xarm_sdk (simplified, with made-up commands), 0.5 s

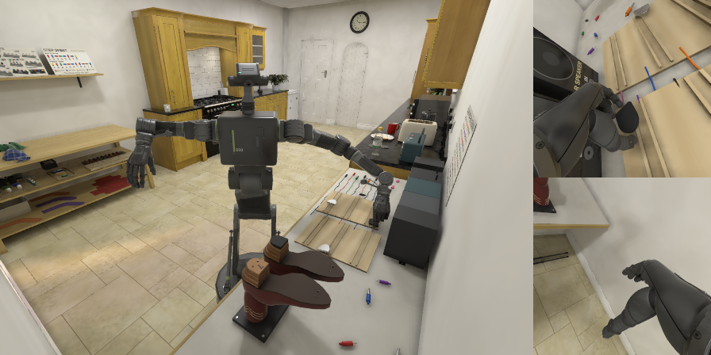R 298 -397 327, 0 0 -100, 100 1 0, 96, tips 15 -12 123, 21 106 124, 4 106 125, -13 107 122, -28 104 102. L 145 647 26, -2 1 -100, -93 37 2, 39, tips 15 -9 125, 15 -84 125, 6 -43 74, -10 -40 66, -21 -39 59. Base. Camera 1195 141 778, -90 -4 -44, -4 100 0
right.set_servo_cartesian([297.5, -397.0, 326.7, 179.7, -0.1, 90.5])
right.set_gripper_position(850)
right.move_thumb(14.9, -12.0, 123.1)
right.move_index(21.1, 105.7, 124.2)
right.move_middle(4.0, 106.3, 125.3)
right.move_ring(-12.5, 106.7, 121.6)
right.move_little(-28.1, 104.4, 102.2)
left.set_servo_cartesian([144.8, 646.6, 26.1, 178.8, 0.0, -111.5])
left.set_gripper_position(349)
left.move_thumb(14.7, -9.4, 124.5)
left.move_index(14.7, -84.2, 125.1)
left.move_middle(6.4, -43.4, 74.2)
left.move_ring(-9.8, -40.2, 65.6)
left.move_little(-21.5, -39.3, 59.0)
base.move(0.0, 0.0, 0.0)

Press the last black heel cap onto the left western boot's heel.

right.set_servo_cartesian([297.3, -397.1, 326.7, 179.8, -0.1, 90.5])
left.set_servo_cartesian([144.6, 646.6, 25.3, 178.7, 0.1, -111.5])
left.set_gripper_position(212)
left.move_thumb(14.7, -20.3, 124.5)
left.move_index(14.7, -71.7, 125.1)
left.move_middle(6.4, -43.2, 74.6)
left.move_ring(-9.8, -40.2, 65.3)
left.move_little(-20.8, -39.3, 58.3)
base.move(0.1, -0.2, 0.0)
